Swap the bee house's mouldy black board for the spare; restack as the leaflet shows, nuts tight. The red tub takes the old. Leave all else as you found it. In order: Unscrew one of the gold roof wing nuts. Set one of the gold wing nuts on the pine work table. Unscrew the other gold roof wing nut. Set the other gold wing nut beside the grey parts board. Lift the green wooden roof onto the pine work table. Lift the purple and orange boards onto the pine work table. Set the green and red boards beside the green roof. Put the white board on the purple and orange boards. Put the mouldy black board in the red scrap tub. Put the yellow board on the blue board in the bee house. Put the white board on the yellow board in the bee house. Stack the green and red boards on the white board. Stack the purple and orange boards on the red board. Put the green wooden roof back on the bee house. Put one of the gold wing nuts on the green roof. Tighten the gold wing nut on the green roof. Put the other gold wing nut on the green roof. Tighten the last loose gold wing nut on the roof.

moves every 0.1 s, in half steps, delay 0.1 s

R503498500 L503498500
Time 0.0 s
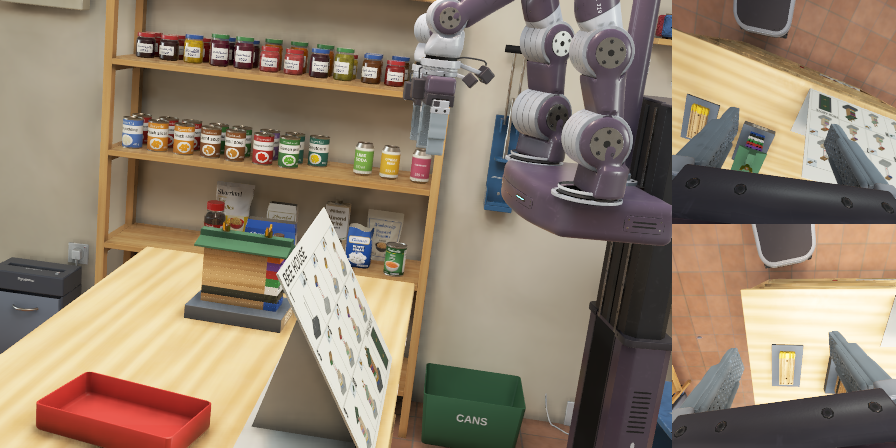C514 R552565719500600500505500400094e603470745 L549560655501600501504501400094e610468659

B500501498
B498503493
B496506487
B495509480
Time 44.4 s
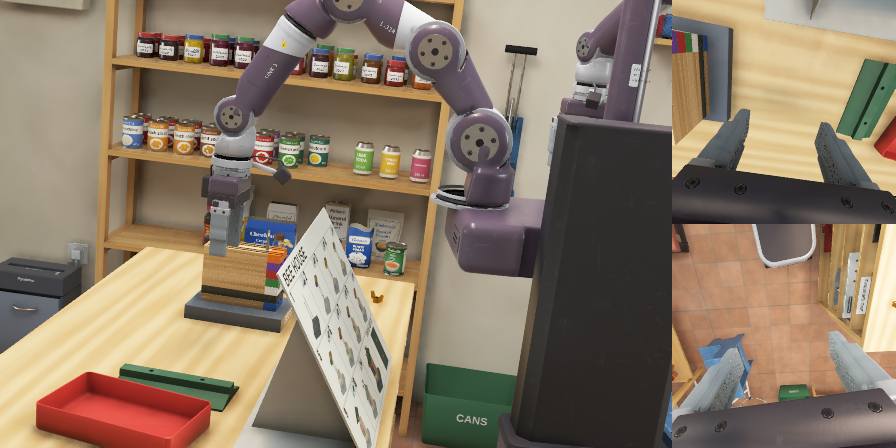C514 R627565687501600500400501501094e651470634 L465606633500600499483499402073e509493628

L526480625
L525494620
L523500606503500500500
L518508583
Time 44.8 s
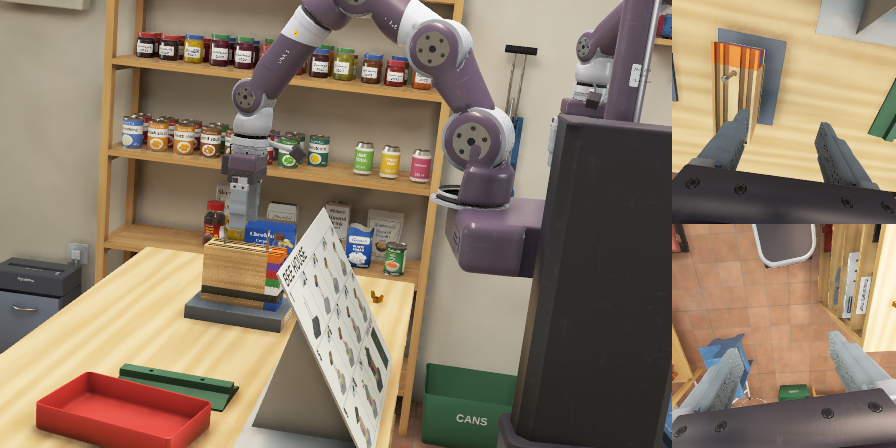C514 R627565687501600500400501501094e651470634 L470603658500600499483499402073e513493641

L515516562
L509524540
Re500502500 L506532519e483518520
L501528504
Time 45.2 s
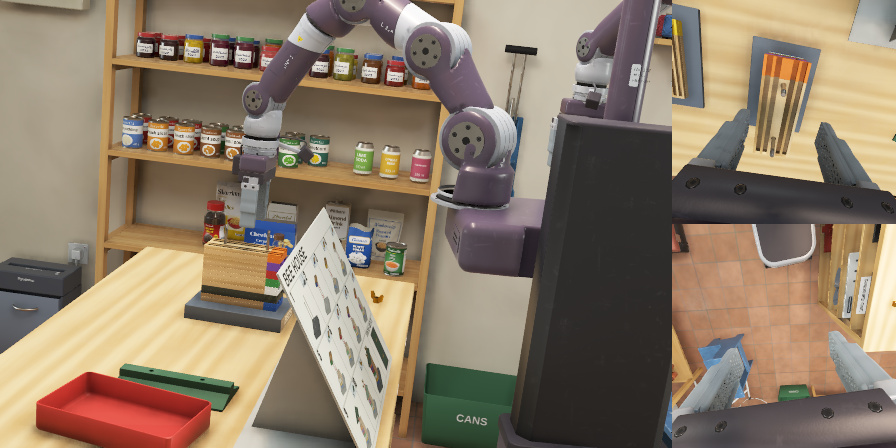C514 R627565687501600500400501501094e651471634 L472607669500600499483499402073e512497647

hold
L501500499
hold
hold
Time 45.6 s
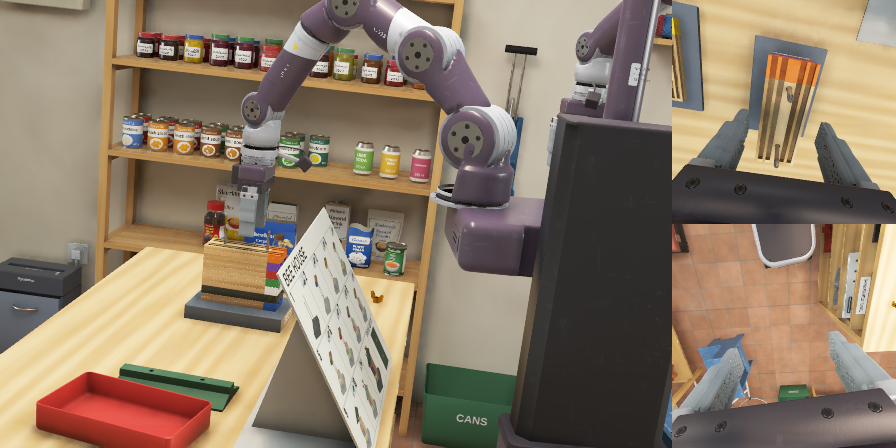C514 R627565687501600500400501501094e651471634 L472610670500600500483500402073e511497648

L503516497
L503536497
L503552497
L501554499
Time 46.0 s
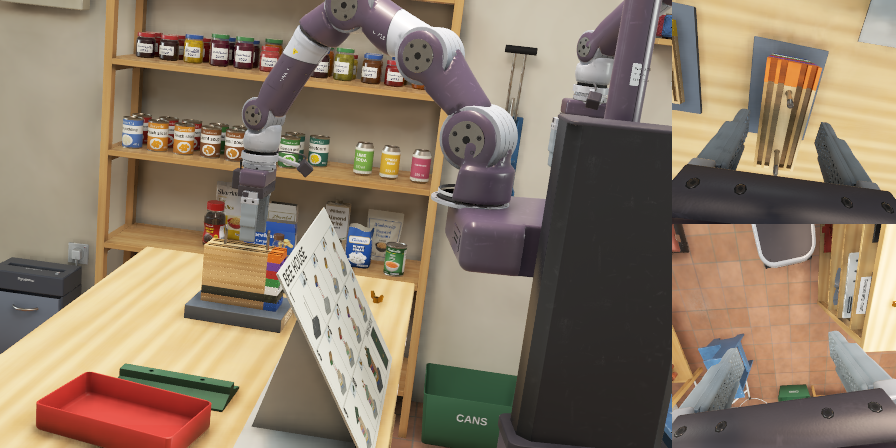C514 R627565687500600500400500501094e651471634 L473615670500600500483500402073e508502649

L504544499
L504528499
hold
L503502497
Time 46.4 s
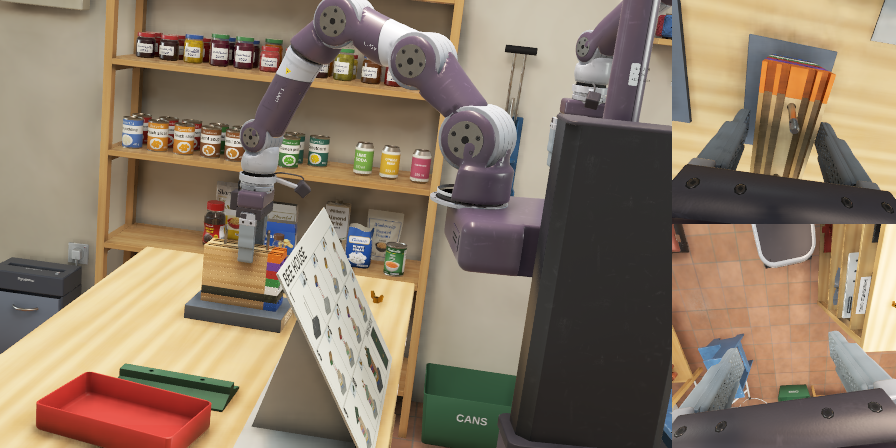C514 R627565687500600500400500501094e651471634 L473623670500600499483499402073e506507651

hold
hold
L501498499501498499474
hold
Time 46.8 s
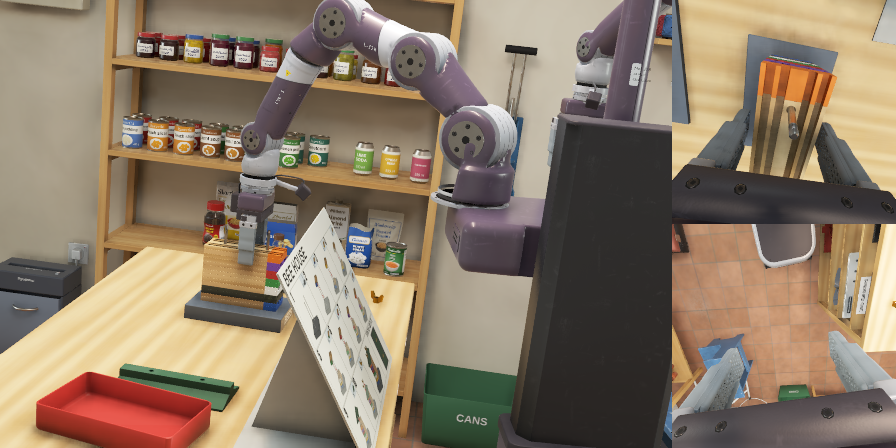C514 R627565687501600500400501501094e651471634 L473623670500600500483500402070e506507650

hold
hold
hold
L501494499
L503478497
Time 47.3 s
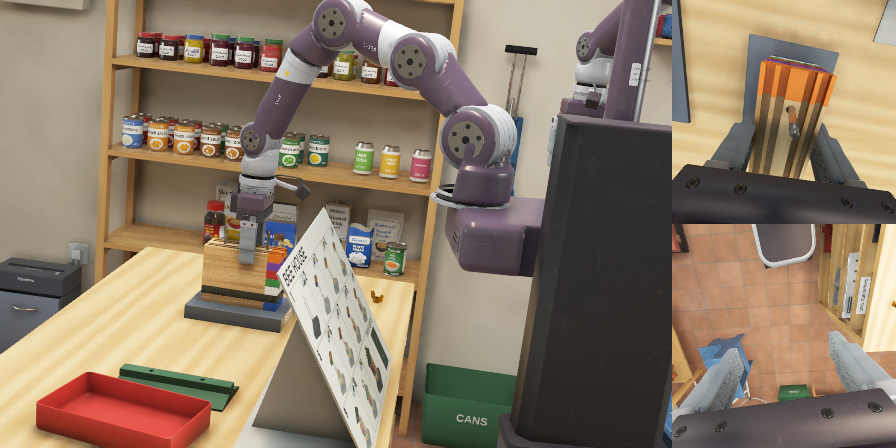C514 R627565687501600500400501501094e651471634 L473623670500600500483500401058e506507650

L502458496
L503438497
L501426499
L503424497
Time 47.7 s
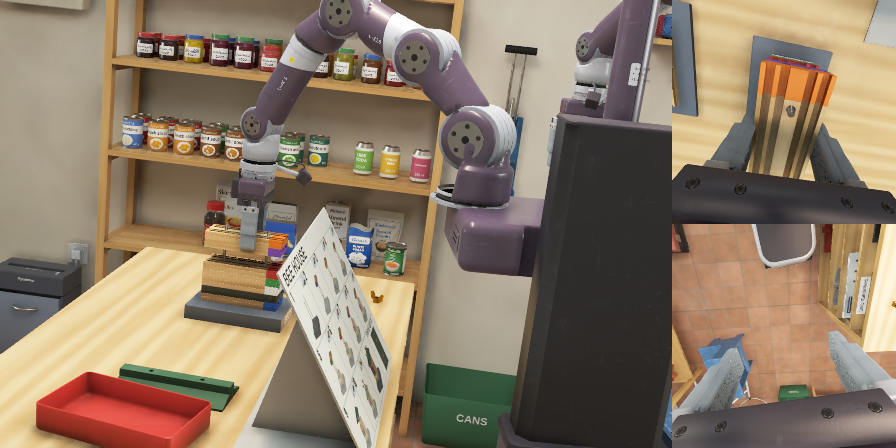C514 R627565687501600500400501501094e651471634 L473612670500600500483500401058e510499648

L503428494500500500500
L498442483
L496456469
L491476449
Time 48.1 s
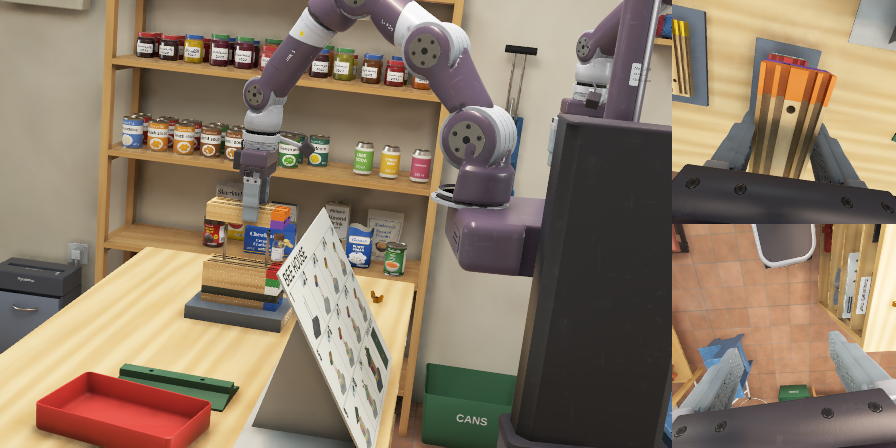C514 R627565687501600500400501501094e651471634 L472601667500600501483501401058e514492643

L489492431
L487506420
L486516413
L486534419
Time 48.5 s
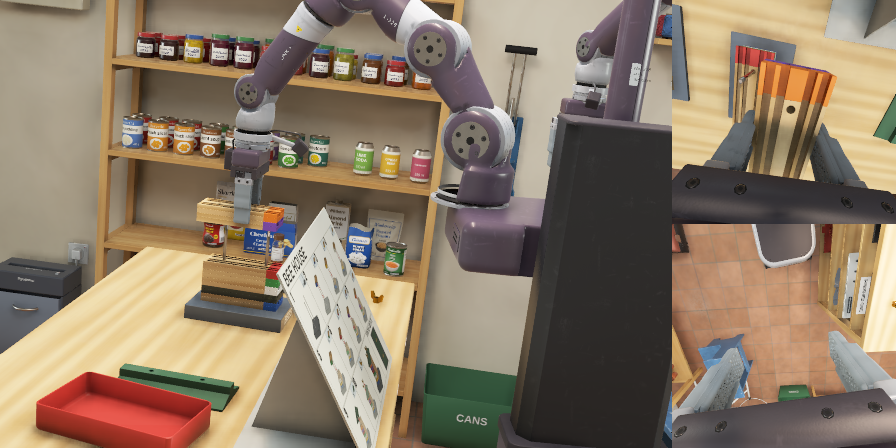C514 R627565687500600500400500501094e651471634 L469602651501600501483501401058e512491635

L490554429
L490576439
L490592447
L491602449
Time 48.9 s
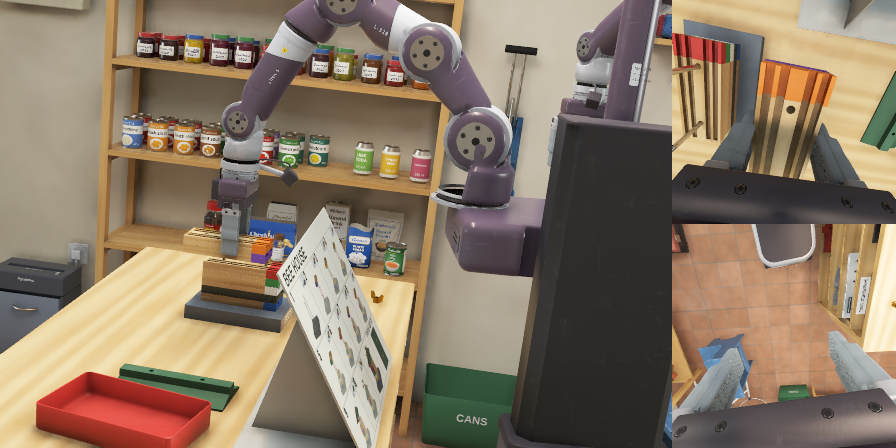C514 R627565687500600500400500501094e651471634 L466617638501600501483501401058e503500630

L493606450
L495608462500502503500
L497604476
L501586489
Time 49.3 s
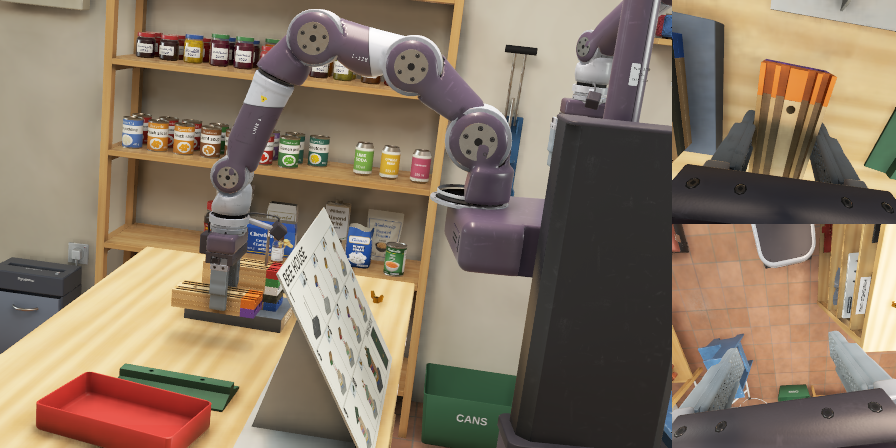C514 R627565687500600500400500501094e651471634 L465639630501600501483501401058e493518626

L500566497
L501544501
L504528502
L501512501
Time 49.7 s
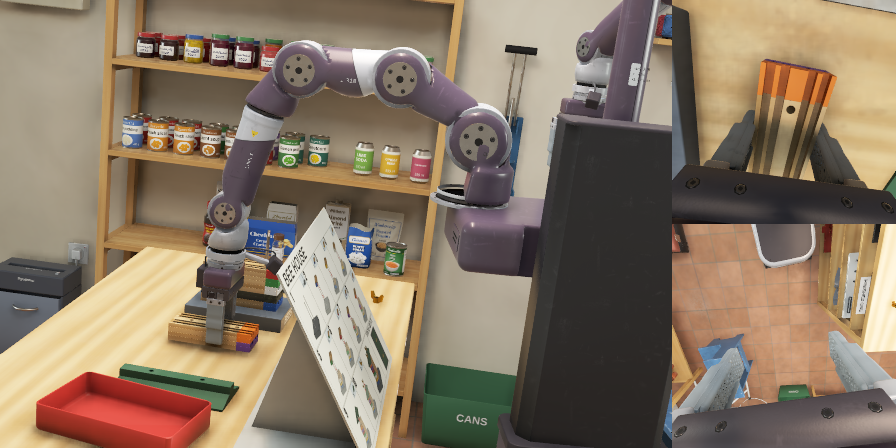C514 R627565687500600500400500501094e651471634 L465650630500600500483500401058e491527626

hold
hold
hold
L500498500500500500500
hold
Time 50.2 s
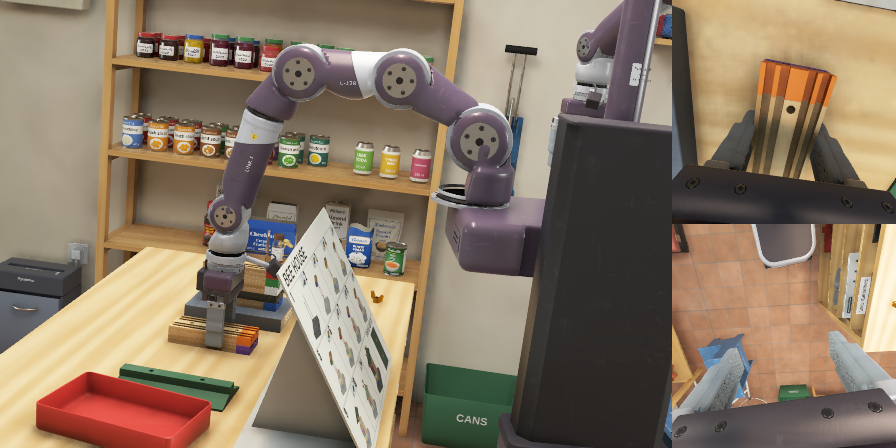C514 R627565687500600500400500501094e651471634 L465650630500600500483500401058e490527626

hold
hold
hold
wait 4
L501498499500500500515
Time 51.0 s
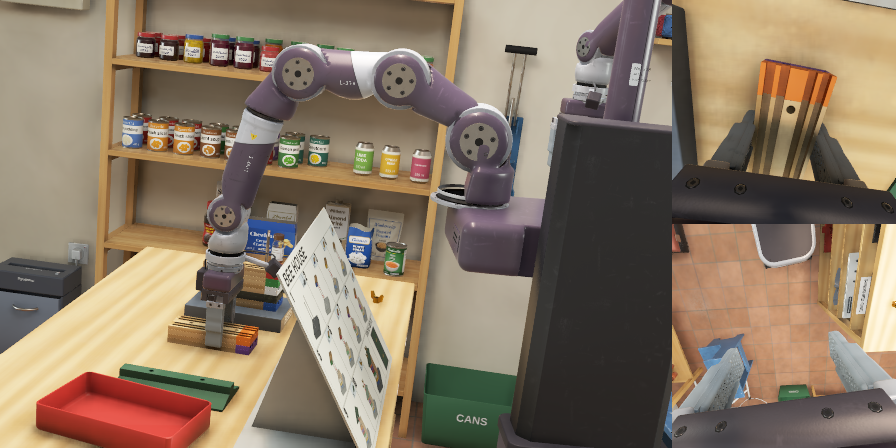C514 R627565687501600500400501501094e651471634 L465650630500600500483500401058e490527626

hold
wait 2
L503498500
hold
L503488500
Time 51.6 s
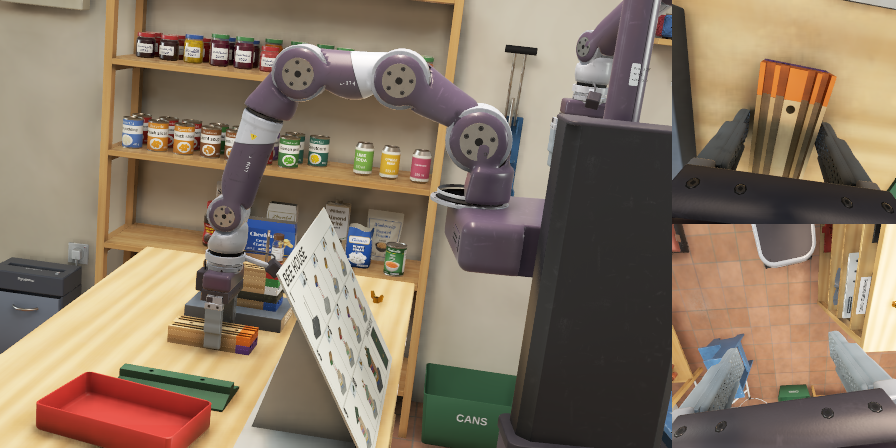C514 R627565687501600500400501501094e651471634 L465650630500600500483500401073e490527626

L503468500
L503440500
L506412503
L507390510500500500500
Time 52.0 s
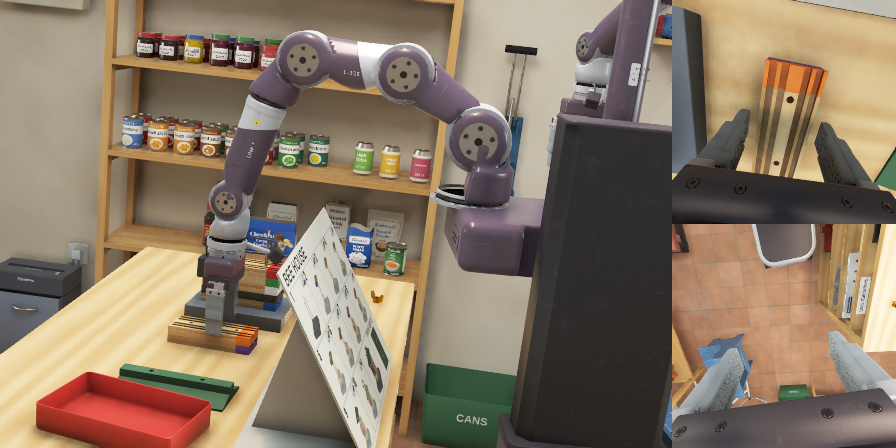C514 R627565687501600500400501501094e651471634 L465639630500600500483500401073e494517626

L507378523
L510378532
L511386536
L511400542
